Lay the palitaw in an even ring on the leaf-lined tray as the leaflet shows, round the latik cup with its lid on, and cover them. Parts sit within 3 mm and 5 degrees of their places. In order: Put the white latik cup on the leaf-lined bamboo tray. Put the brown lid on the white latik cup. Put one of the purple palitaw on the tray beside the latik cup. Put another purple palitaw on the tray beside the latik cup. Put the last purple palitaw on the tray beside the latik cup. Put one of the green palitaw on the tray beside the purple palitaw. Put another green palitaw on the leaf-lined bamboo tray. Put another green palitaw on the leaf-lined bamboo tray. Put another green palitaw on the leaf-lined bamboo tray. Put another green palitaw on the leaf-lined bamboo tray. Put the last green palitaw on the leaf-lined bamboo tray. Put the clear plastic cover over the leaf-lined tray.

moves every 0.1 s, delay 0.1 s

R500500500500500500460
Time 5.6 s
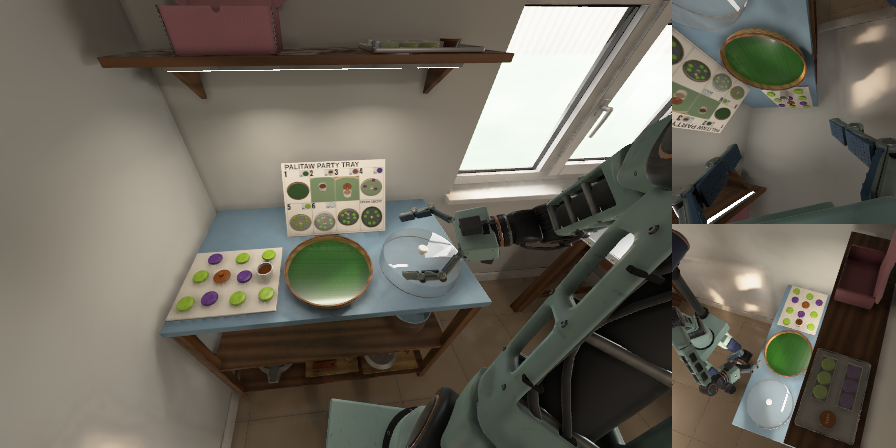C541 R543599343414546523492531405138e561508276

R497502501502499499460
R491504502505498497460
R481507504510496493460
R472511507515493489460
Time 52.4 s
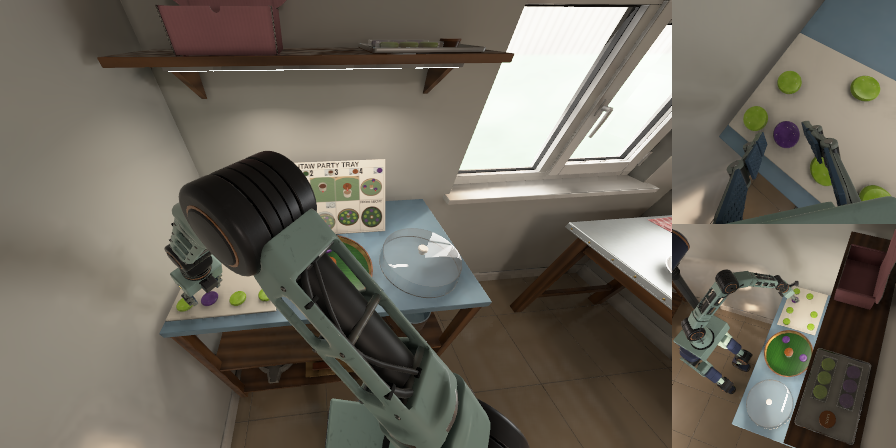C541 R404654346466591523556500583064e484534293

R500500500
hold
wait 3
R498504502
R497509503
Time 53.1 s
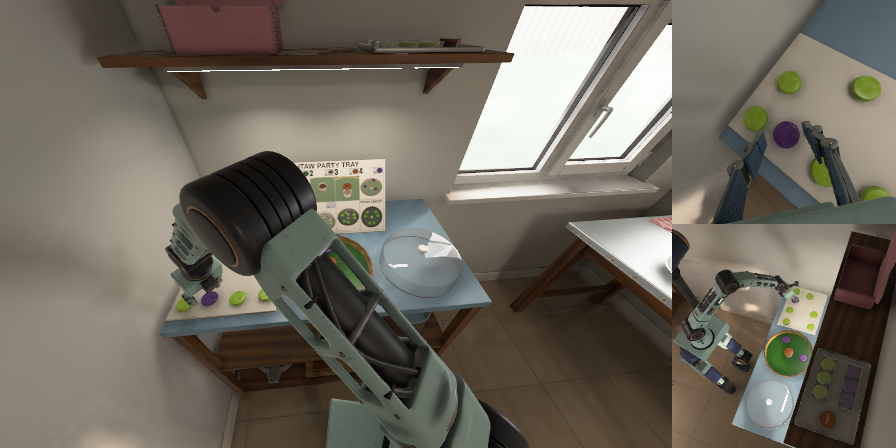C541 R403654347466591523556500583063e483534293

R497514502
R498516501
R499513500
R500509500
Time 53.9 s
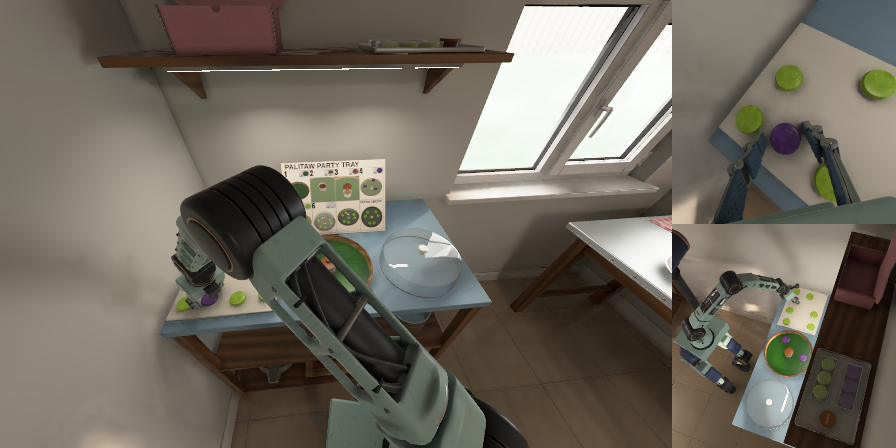C541 R402661347466591523556500583062e481539295

hold
hold
hold
hold
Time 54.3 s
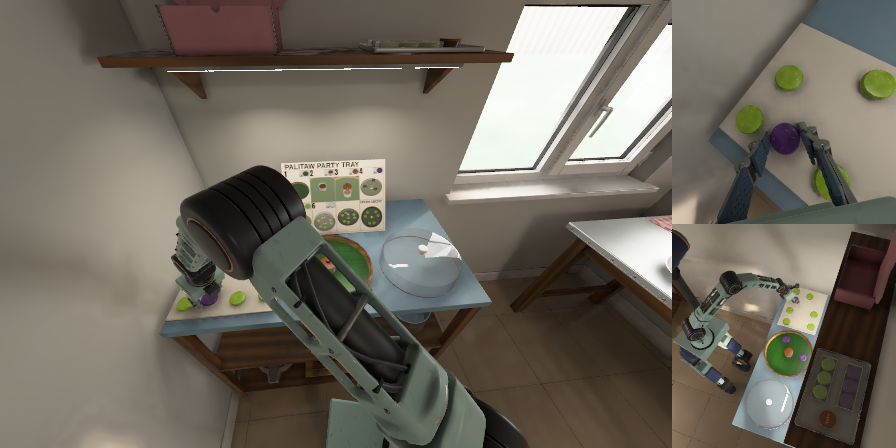C541 R402661347466591523556500583049e481539295

hold
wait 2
R500501500500500500497
R500500500500500500496
R500500500500500500509
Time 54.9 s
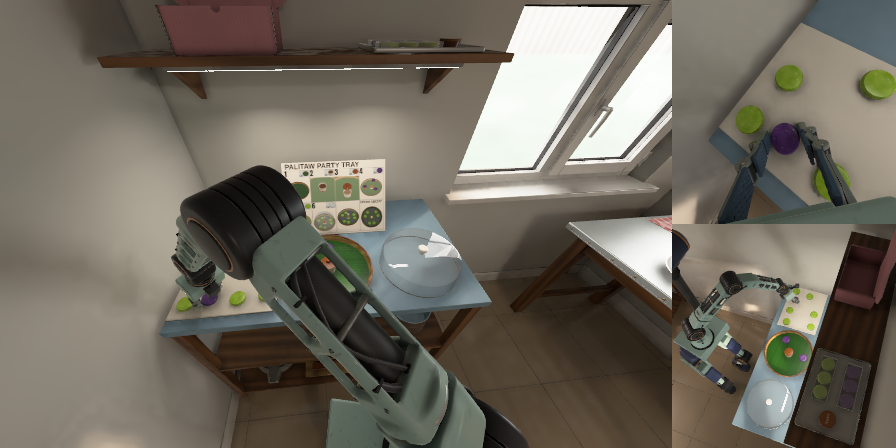C541 R402661347466591523556500583047e481539295

hold
hold
hold
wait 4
R500494500
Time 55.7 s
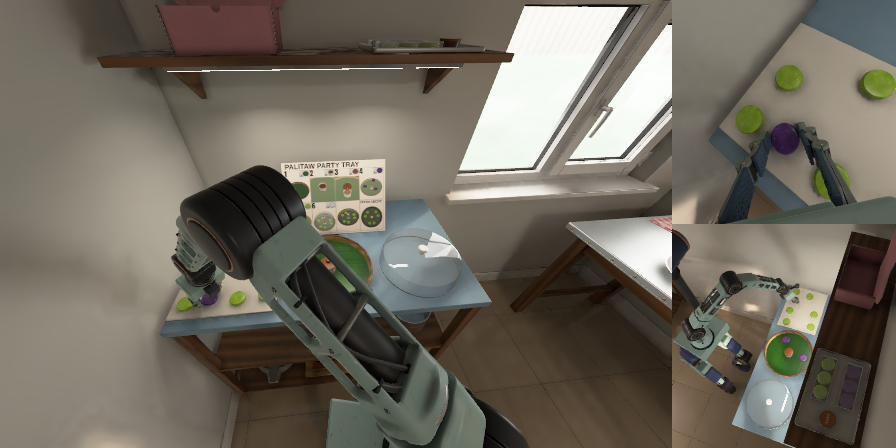C541 R402661347466591523556500583047e481539295

R501486500
R504474500500502500500
R510467502500504500500
R524469504500506500500
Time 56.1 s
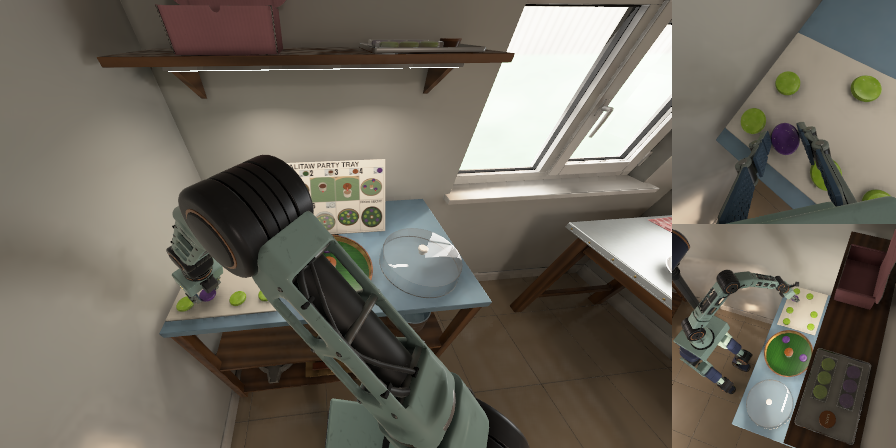C541 R405651348467591524558500581047e485533292

R539476507500508499500
R548487509500510499500
R550496509499510500500
R552501510499510500500
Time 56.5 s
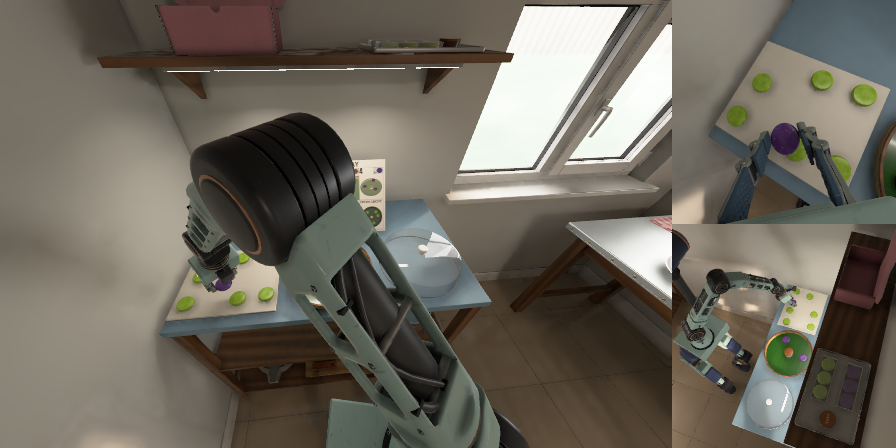C541 R424645351470591528569500573047e495523288

R553501511500509499500
R552500510500509499500
R552500509500509499500
R552500510500509500500
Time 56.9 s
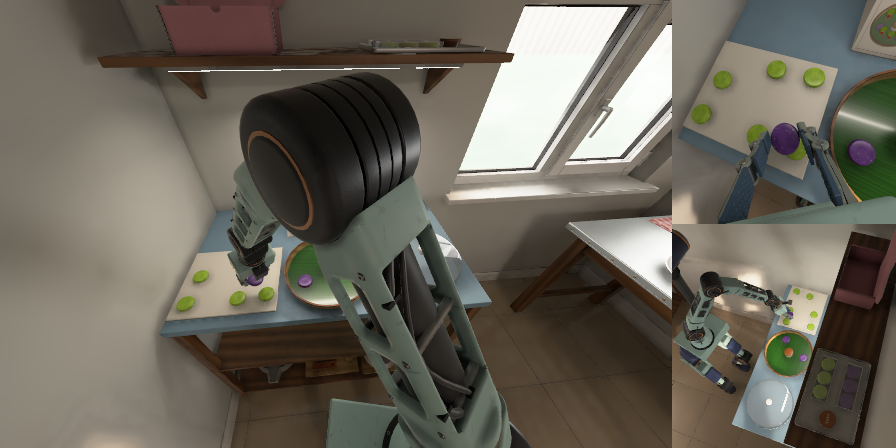C541 R447645355474591532578500562047e505517287

R552500509500510500500
R553500509500510499500
R553500510500509499500
R553500510499509499500
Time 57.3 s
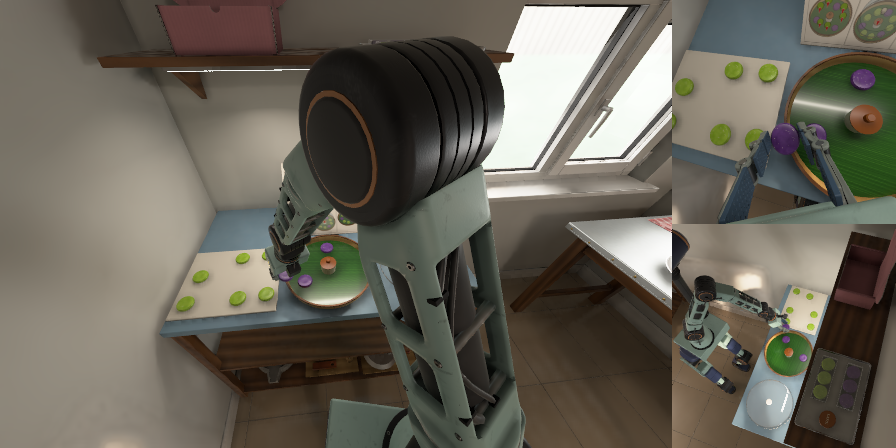C541 R470645359479591536586500551047e515513287

R553500510499510499500
R552500510500510499500
R552501509500509500500
R553500510500509500500
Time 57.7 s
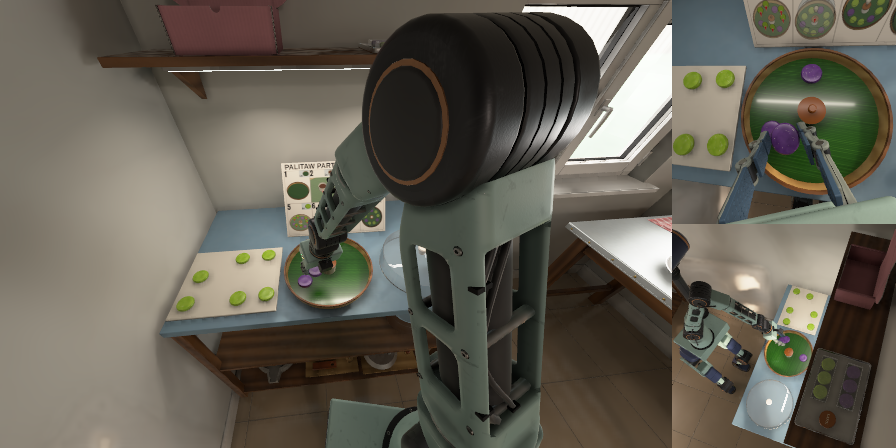C541 R493645363484591538593500538047e525511287

R553501510500510499500
R548506508500509499500
R544511508500508499500
R532518506500508499500
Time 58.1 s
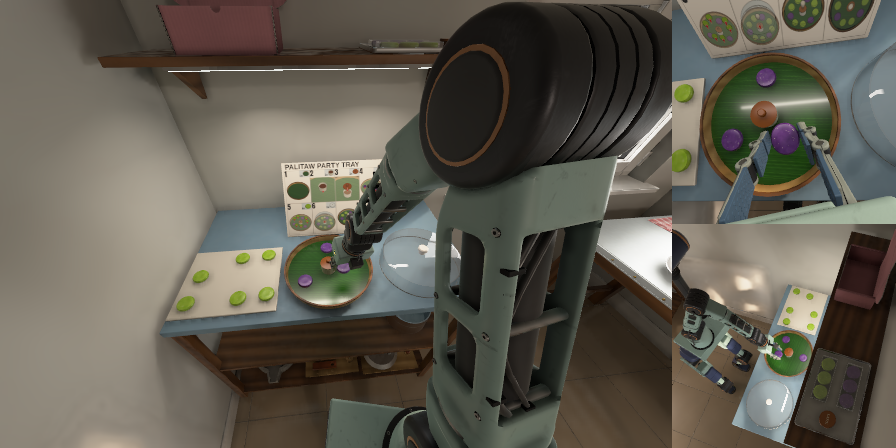C541 R515647367490591539597500525047e533511290

R517523503500506500500
R506520501500503500500
R503514500
R500506500
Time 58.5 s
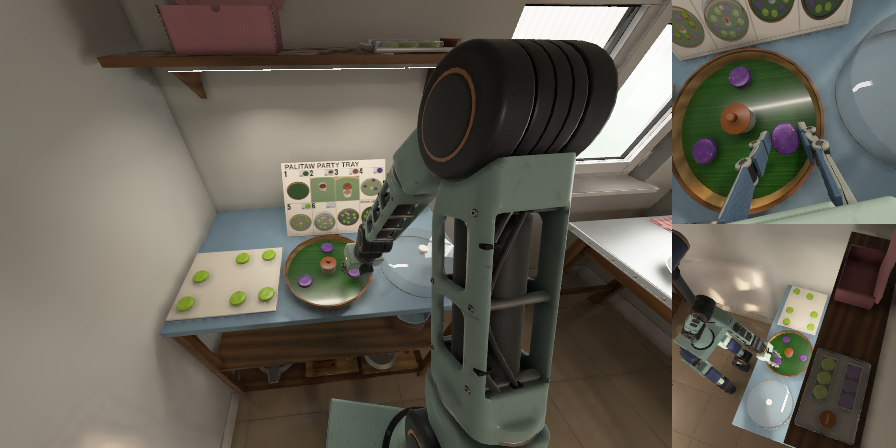C541 R519655368492591540598500520047e533514298

R499502500
hold
hold
hold
hold
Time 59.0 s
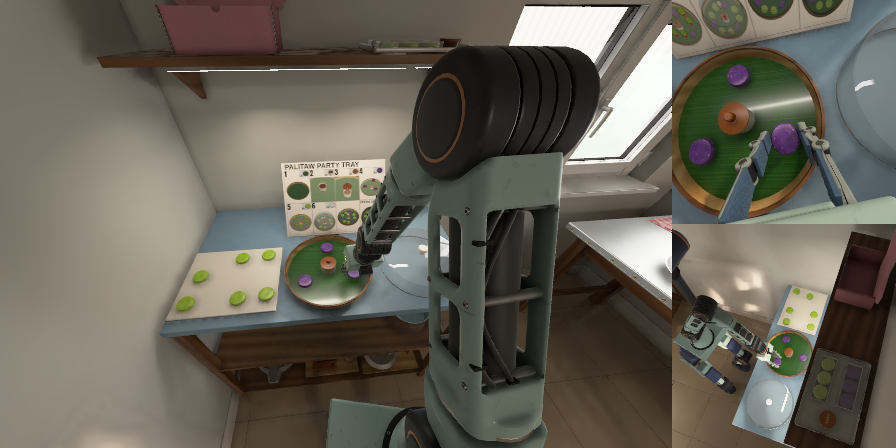C541 R519656368492591540598500520047e533515298

hold
R500504499
R501509498
R501512498
R500512499
R500509500
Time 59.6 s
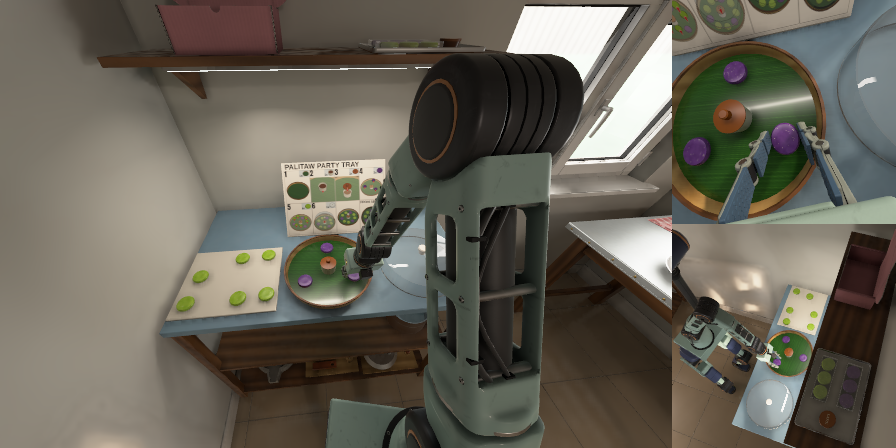C541 R520660367492591540598500520047e533517302

R500505500
R500502500
hold
hold
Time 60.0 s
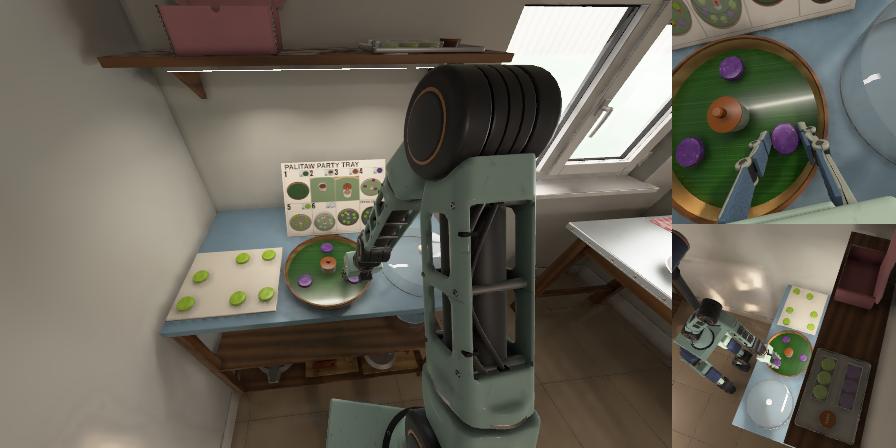C541 R519662367492591540598500520047e533518303

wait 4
R500500500500500500513
hold
hold
hold
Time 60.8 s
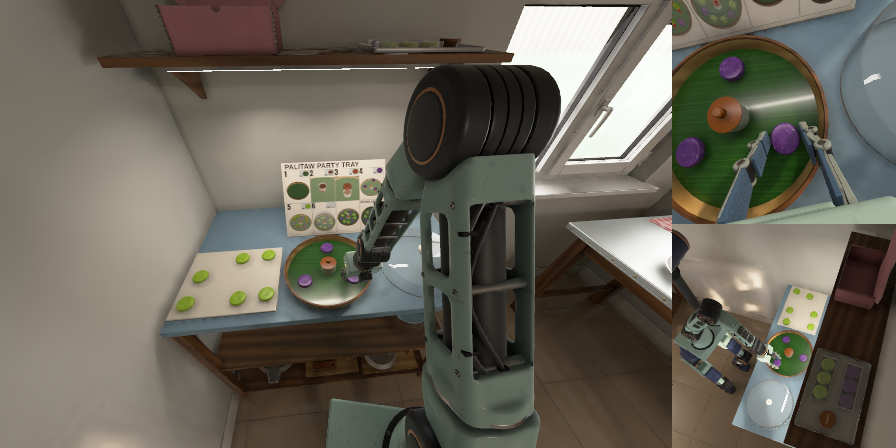C541 R519662367492591540598500520060e533518303

hold
hold
R500494500
R499486500
R496475499500498500500
